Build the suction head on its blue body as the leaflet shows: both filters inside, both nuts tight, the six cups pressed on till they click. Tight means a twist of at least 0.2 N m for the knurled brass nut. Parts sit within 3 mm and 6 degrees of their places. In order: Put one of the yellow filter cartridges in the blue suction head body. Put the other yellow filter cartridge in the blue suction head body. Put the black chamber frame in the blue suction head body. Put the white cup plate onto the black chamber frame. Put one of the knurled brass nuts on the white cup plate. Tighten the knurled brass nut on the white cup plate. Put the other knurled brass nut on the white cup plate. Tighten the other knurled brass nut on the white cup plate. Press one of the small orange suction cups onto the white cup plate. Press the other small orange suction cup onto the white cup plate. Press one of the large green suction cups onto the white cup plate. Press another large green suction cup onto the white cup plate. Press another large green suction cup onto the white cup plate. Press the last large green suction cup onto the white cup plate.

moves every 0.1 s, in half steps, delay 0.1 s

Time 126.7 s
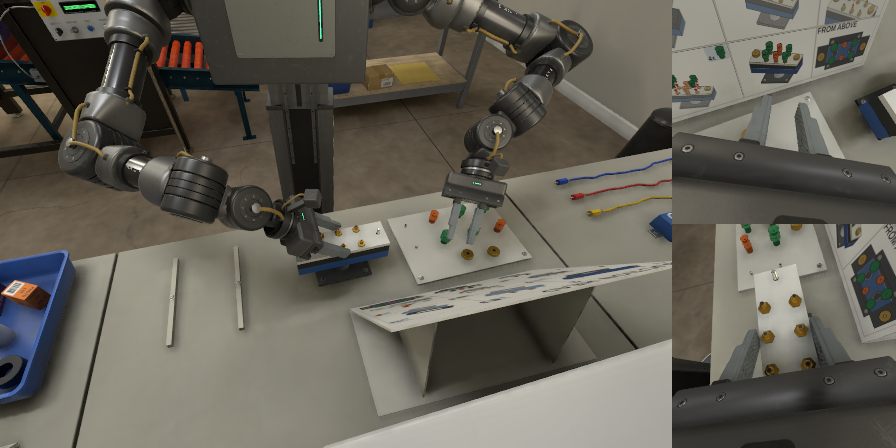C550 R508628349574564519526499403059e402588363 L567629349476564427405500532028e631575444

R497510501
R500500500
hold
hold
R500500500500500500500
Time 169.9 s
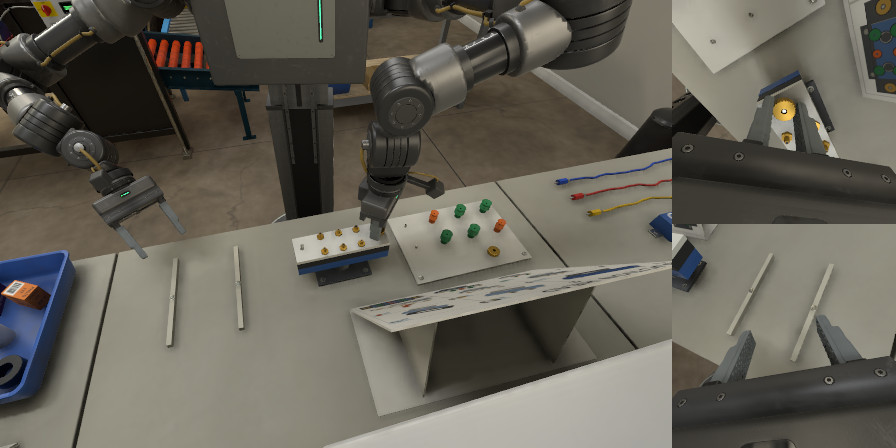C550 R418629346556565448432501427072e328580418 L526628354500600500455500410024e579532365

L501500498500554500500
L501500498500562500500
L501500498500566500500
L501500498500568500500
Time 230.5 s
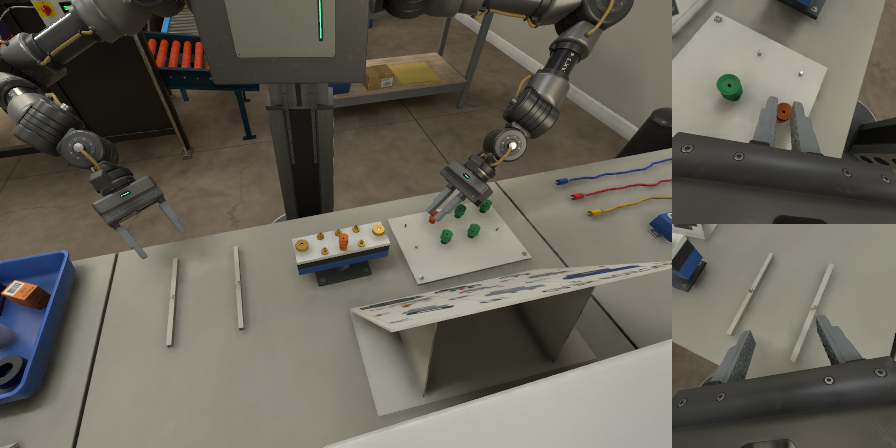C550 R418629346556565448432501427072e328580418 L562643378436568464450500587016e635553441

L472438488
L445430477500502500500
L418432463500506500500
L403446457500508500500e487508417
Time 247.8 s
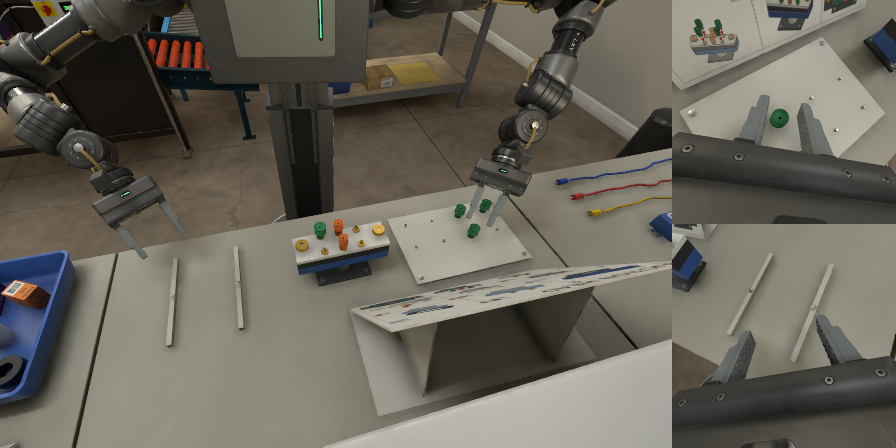C550 R418629345556565448432501427072e328580418 L584635367462568437414500551034e636547452

hold
hold
L500510500500498500500
L501520498
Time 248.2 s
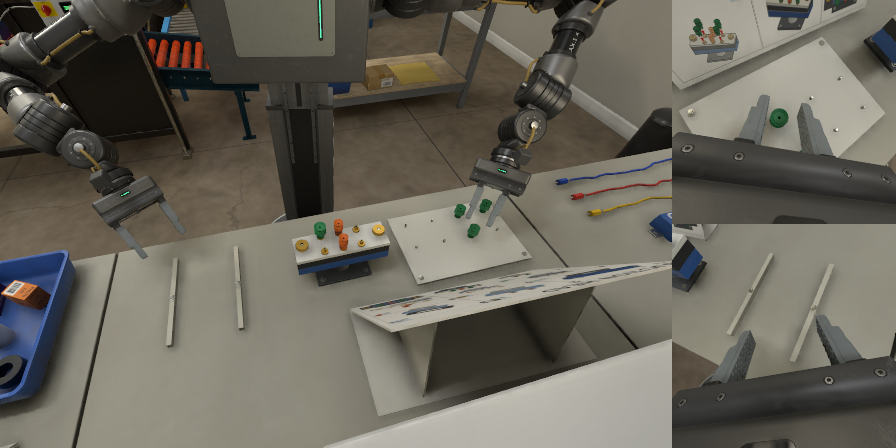C550 R418629346556565448432501427072e328580418 L584635367463568437414500550034e636547452

L500532500
L500536500
L502530501
L500520500
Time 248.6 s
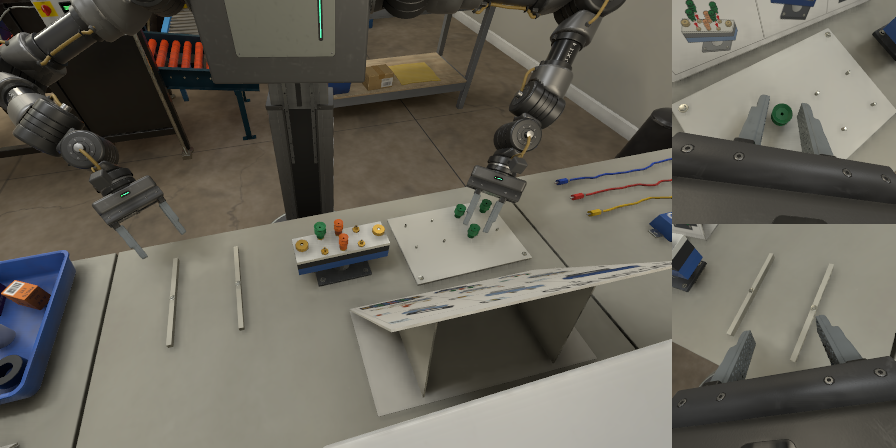C550 R418629346556565448432501427072e328580418 L584641367463568436413500550034e636549449

hold
hold
hold
L500500500500500500466
hold
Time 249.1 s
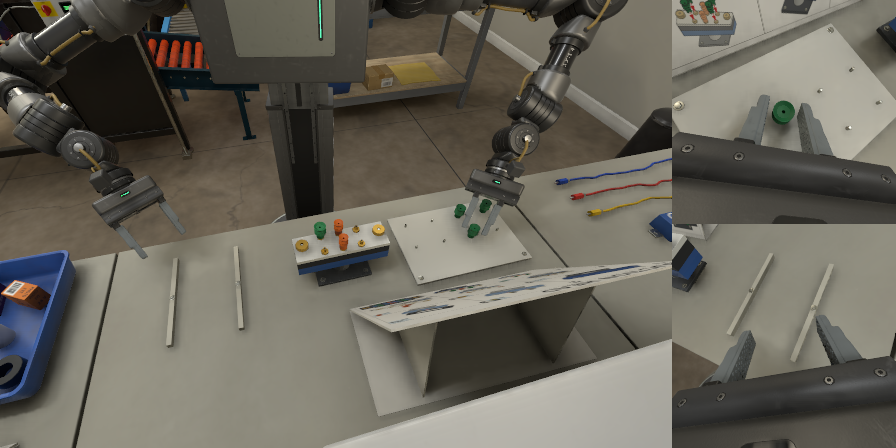C550 R418629346556565448432501427072e328580418 L584642367463568436413500550034e636550447

hold
hold
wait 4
L500482500
L494462500500502500500
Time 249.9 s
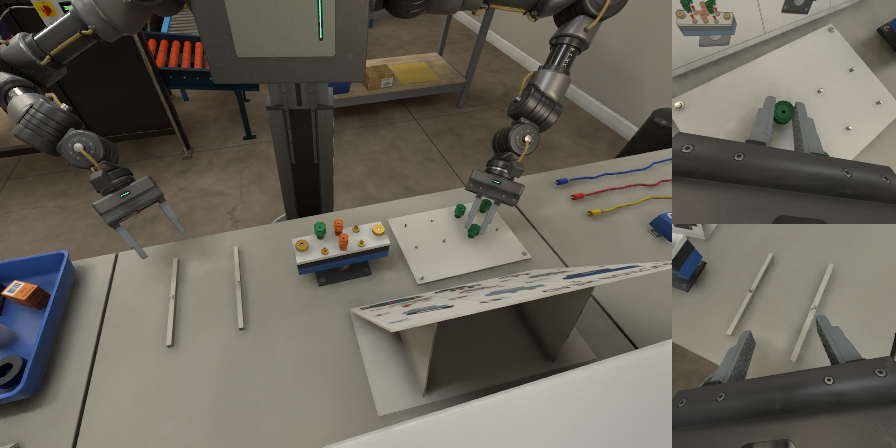C550 R418629346556565448432501427072e328580418 L584642367463568436413500550021e636550447

L471442492500506500500
L441432481500514500500
L418430474500520500500
L406432471500524500500
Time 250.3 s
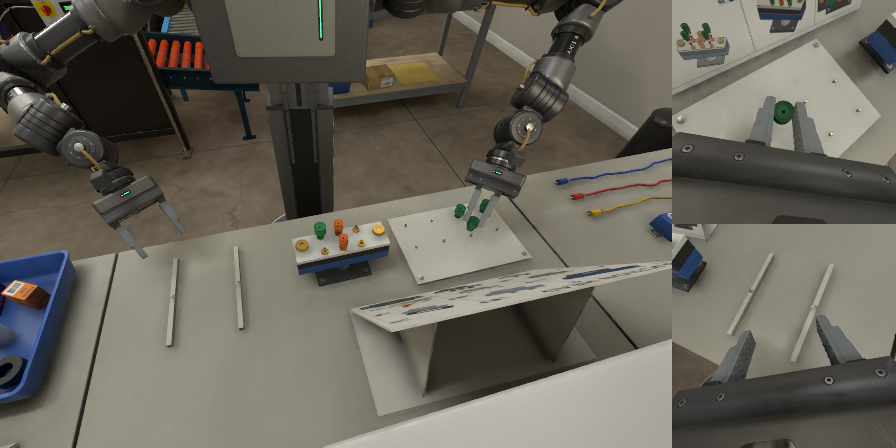C550 R418629346556565448432501427072e328580418 L579633365461568438415500553021e636548449

L402436470500526500500
L400442469500524500500e494504426
L396448469500524500500
L392456468500524500500
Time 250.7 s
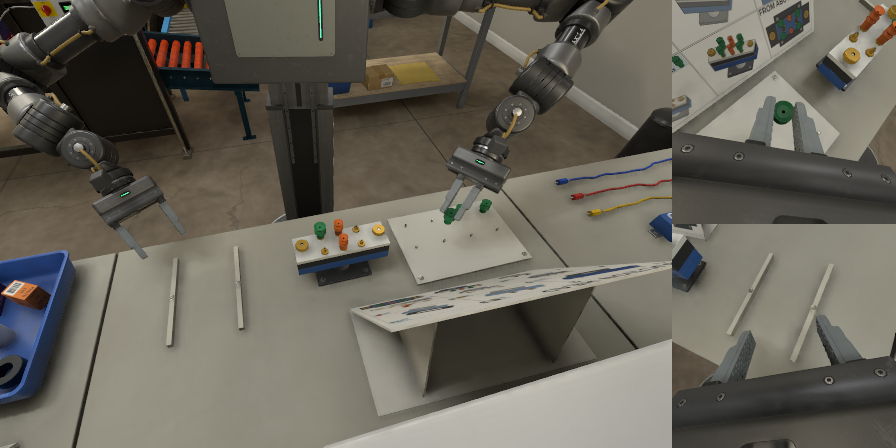C550 R418629346556565448432501427072e328580418 L563622360452568444424500565021e635549439

L390468469500522500500
L388476466500522500500e461506382
L387486465500522500500e449500374
L388496466500524500500e442506380
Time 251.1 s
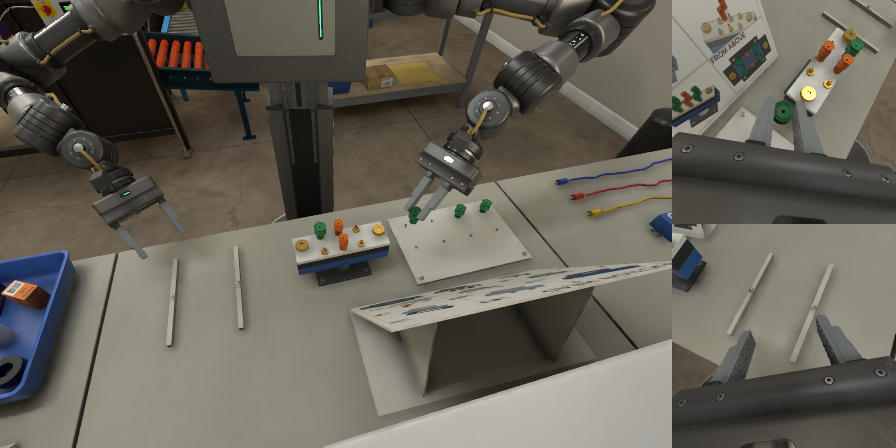C550 R418629346556565448432501427072e328580418 L539614353443568453436500577021e630551418

L396506469500522500500e440512395
L412514476500518500500e446518417
L445520486499512502500e463516450
L476526494e483518480
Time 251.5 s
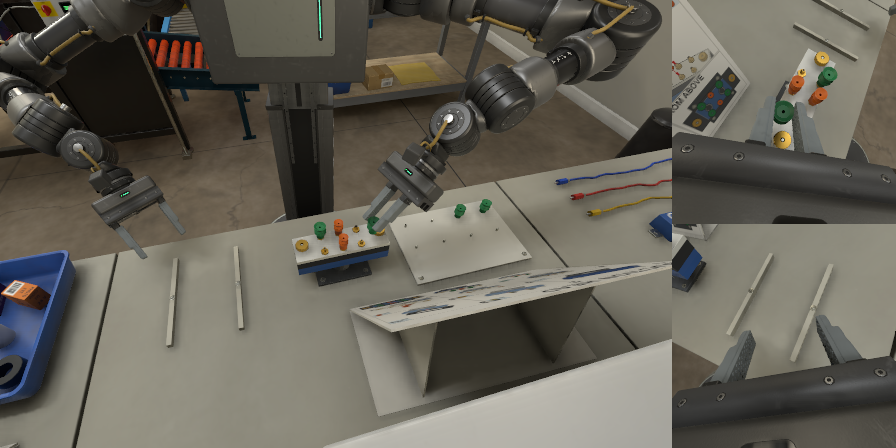C550 R418629345556565448432501427072e328580418 L519614347437568462448500585021e619552397

L496518498500502500500e493514495
Le498508499
hold
L500500500
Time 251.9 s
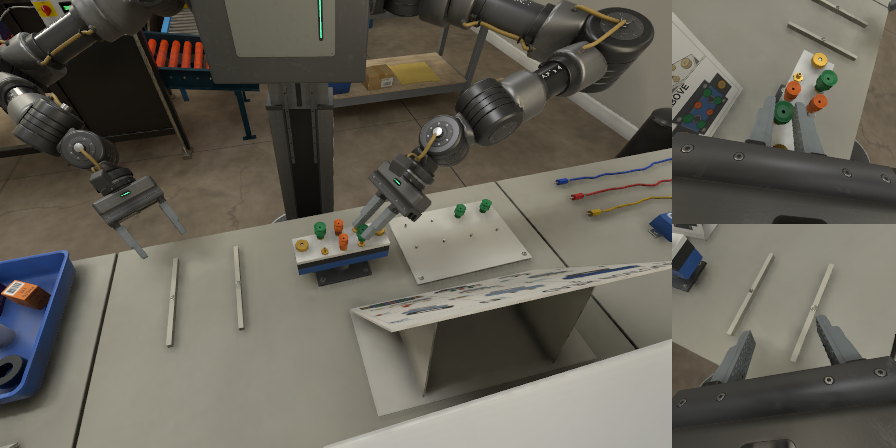C550 R418629346556565448432501427072e328580418 L516618346436568463450500587021e617555394

hold
hold
L500502500
L498506499
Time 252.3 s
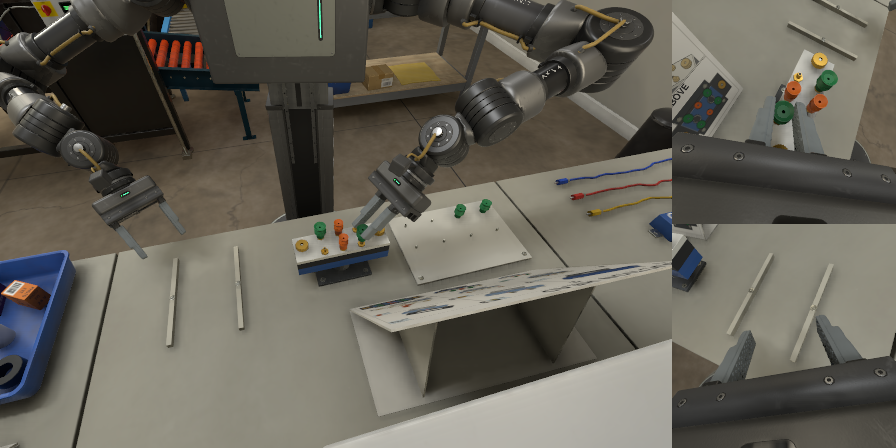C550 R418629346556565448432501427072e328580418 L516618346436568463450500587021e617555394

L498510499
L500512500
L500512500
L500512500
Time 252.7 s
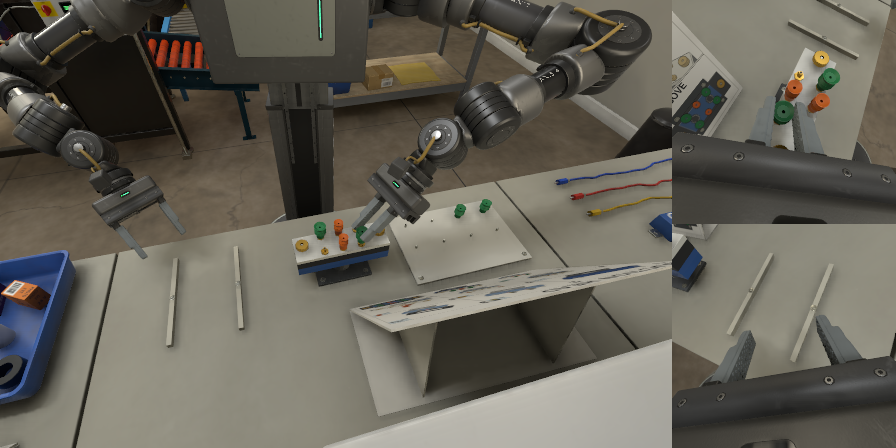C550 R418629346556565448432501427072e328580418 L516620346436568463450500587021e616556394

L500512500
L500512500
L500514500
L500520500
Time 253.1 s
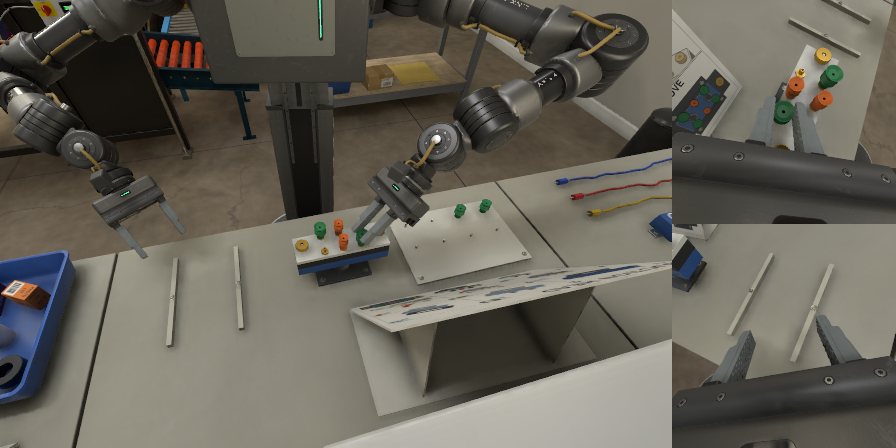C550 R418629346556565448432501427072e328580418 L516621346436567463450500587021e616557394

L500524500
L500530500
L500532500
L499502497500500500500
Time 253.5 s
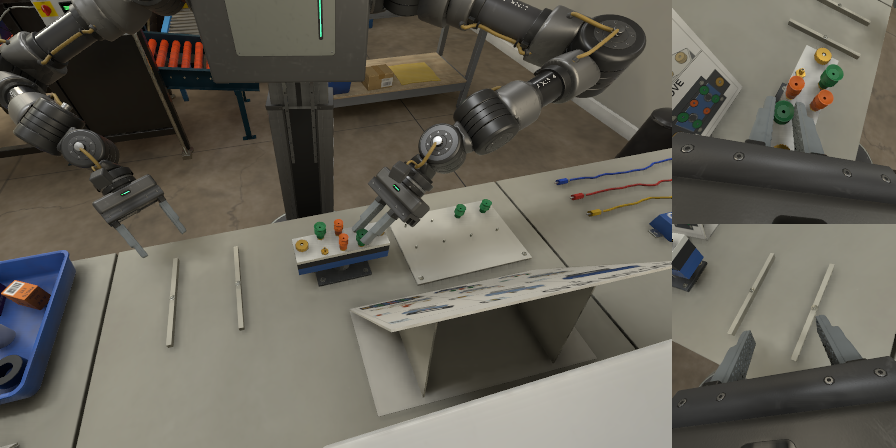C550 R418628346556564448432500427072e328580418 L516621346435566462450500587021e617558395

L501500498503500497500
hold
hold
L499500497
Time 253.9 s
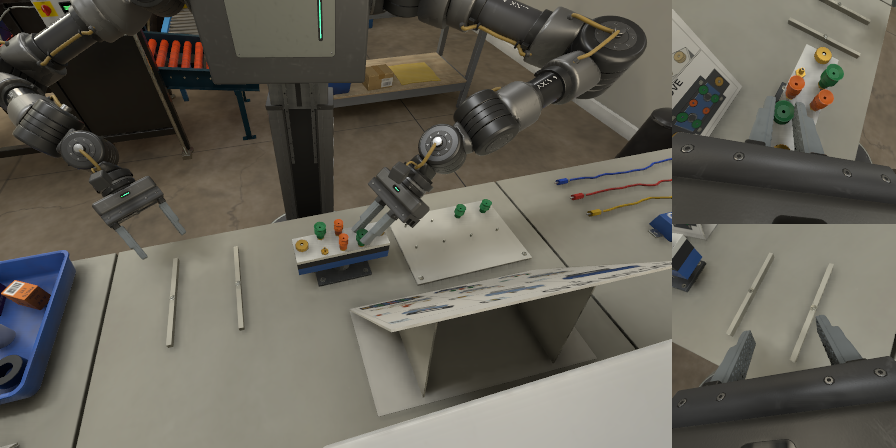C550 R418629345556565448432501427072e328580418 L516622346435567463450500587021e617558395

hold
hold
L500498500
L500496500501500498500
L500494500
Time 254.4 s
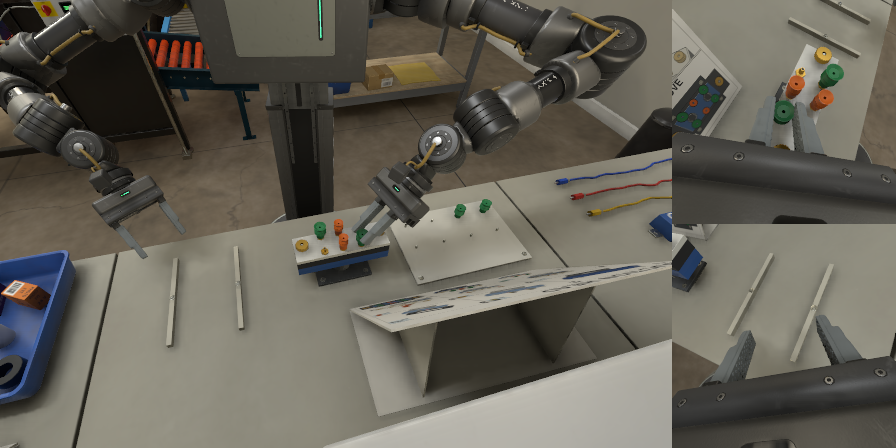C550 R418629346556565448432501427072e328580418 L516622346436567463450500587021e617558395

hold
hold
L500496500500500500510
L500496500500500500505
hold
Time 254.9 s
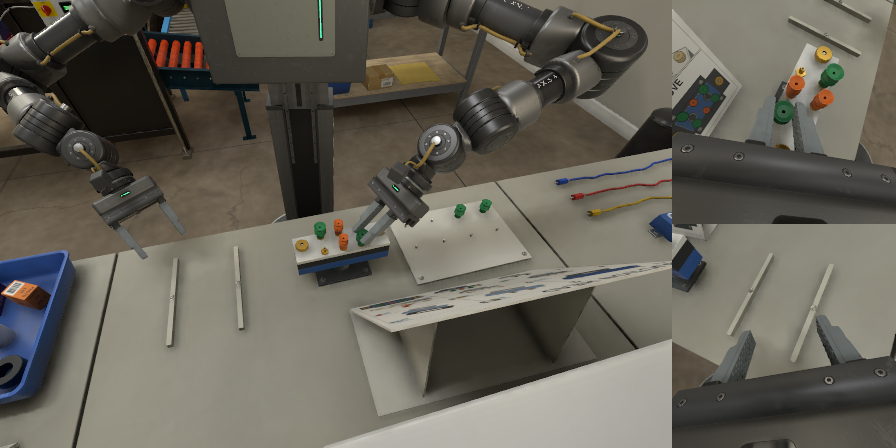C550 R418629345556565448432501427072e328580418 L516622346436568464450500587021e616558394

hold
hold
hold
hold
hold
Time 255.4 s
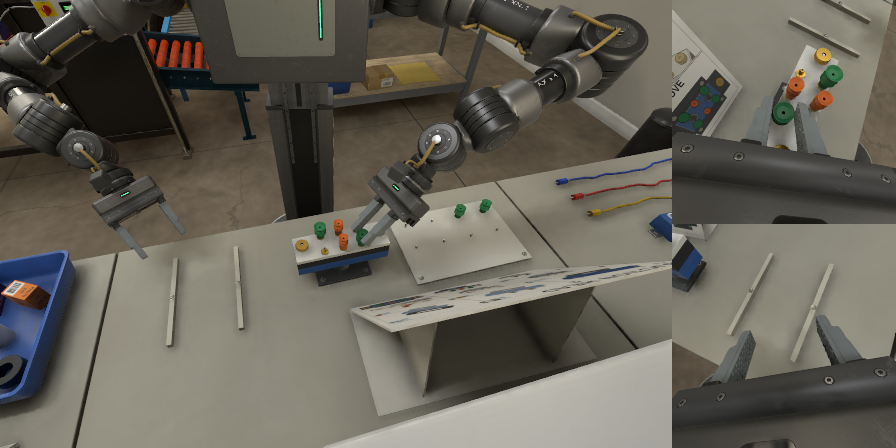C550 R418629346556565448432501427072e328580418 L516621346436568463450500587026e616557394

hold
L502486501
L507472505500498500508
L533474520
L564490538500494500500
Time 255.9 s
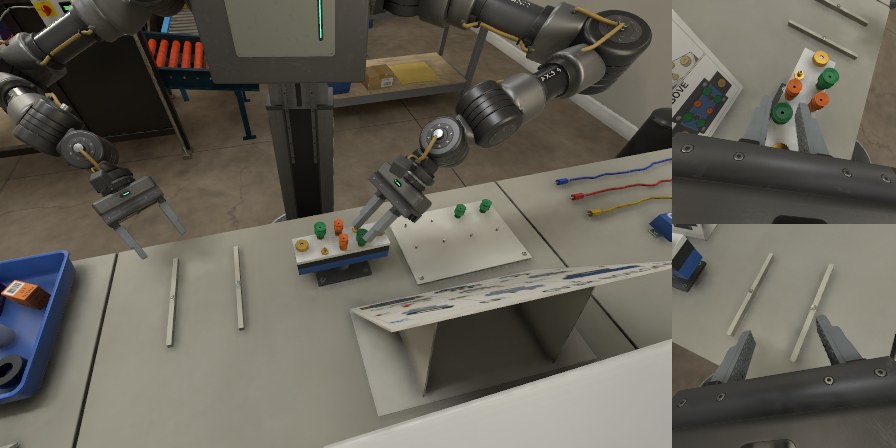C550 R418629345556565448432501427072e328580418 L517618346436568463450500586034e617556395

L587506550500490500500
L596514556500486500500
L596520556500486500500
L596522556500488500500
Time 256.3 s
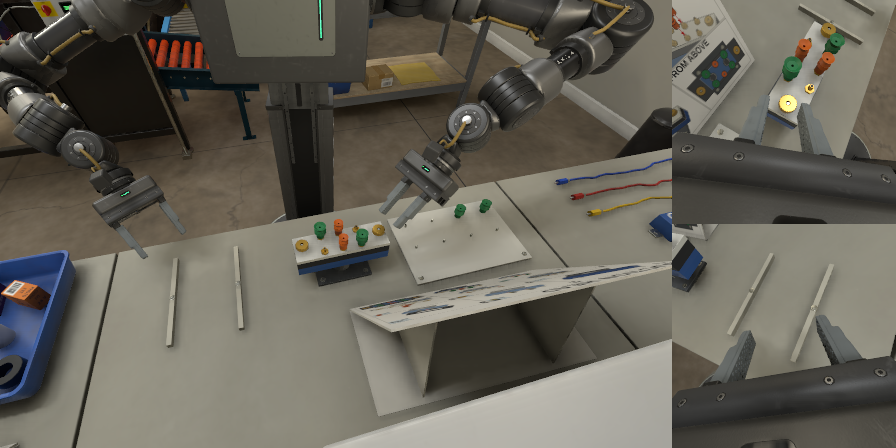C550 R418629346556565448432501427072e328580418 L533619356439568459444500583034e627554411

L595522558502490501500
L596522556502490501500
L596524556500488500500
L596526556500488500500
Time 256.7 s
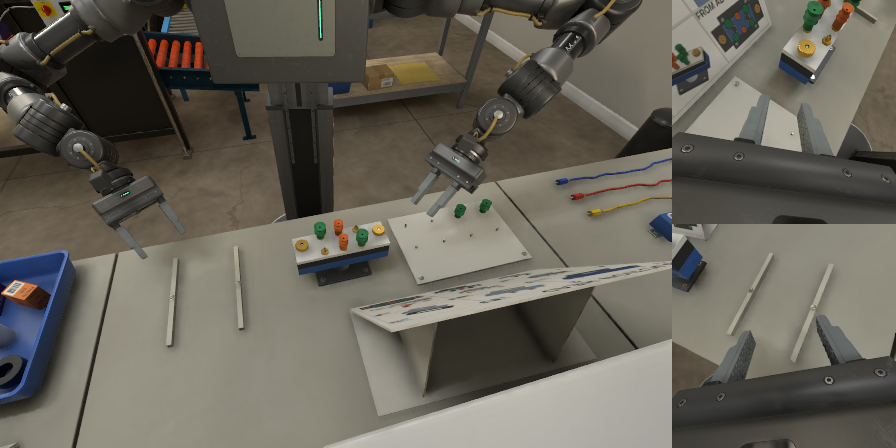C550 R418629346556565448432501427072e328580418 L549623366442568455439499579034e634551434

L596526556500486500500
L594528555501486498500
L587530550501488498500
Re500500500 L576532545500492500500e496482557
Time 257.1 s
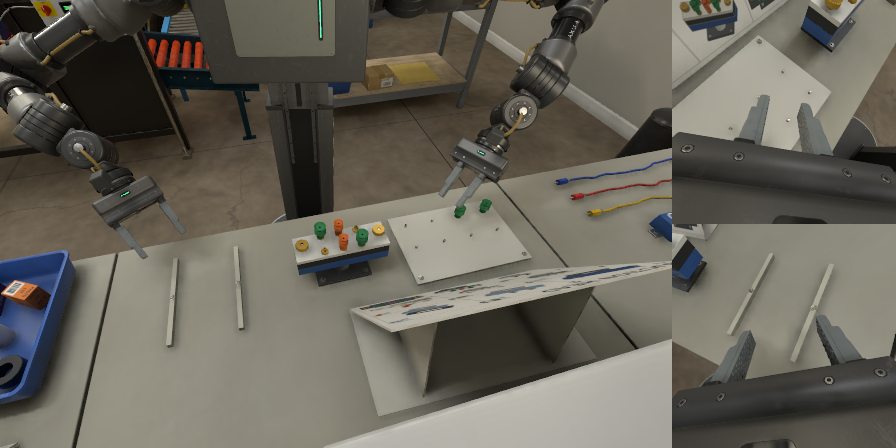C550 R418629346556565448432501427072e328580418 L570628378447568450431500572034e636545454

L552530531
L528528516500498500500
hold
L502508501
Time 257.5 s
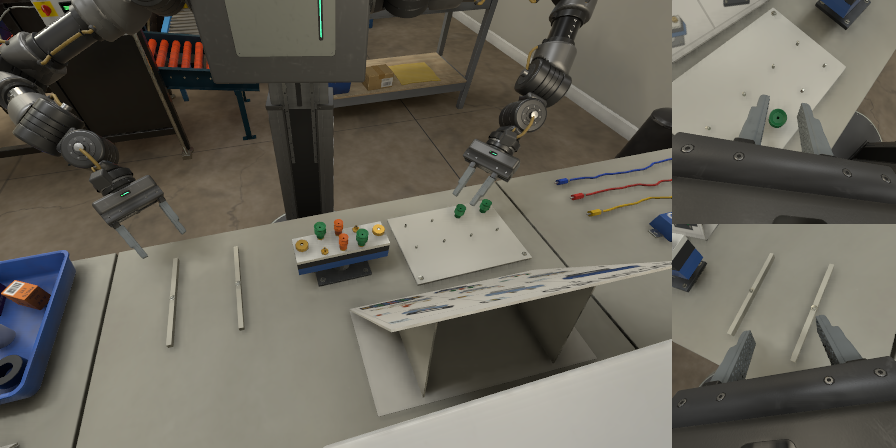C550 R418629346556565448432501427072e328580418 L579634383448568448429500570034e636543461

hold
hold
hold
L499510497
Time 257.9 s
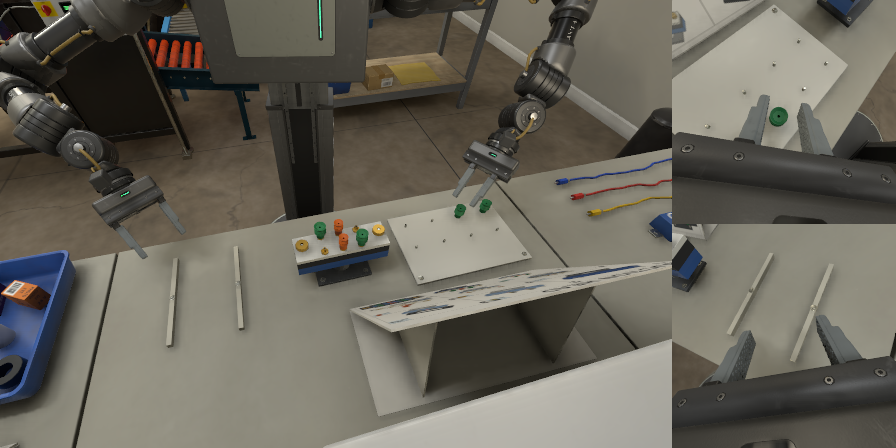C550 R418629346556565448432501427072e328580418 L579635383448568448429500570034e636543460

L500522496
L499532497
L499534497
L500530500
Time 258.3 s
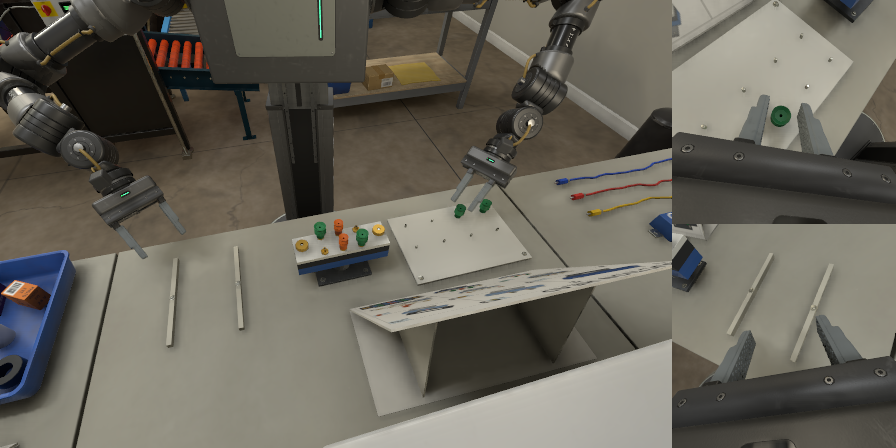C550 R418629346556565448432501427072e328580418 L579638383448568448429500570034e636545457

L500520500
hold
hold
hold
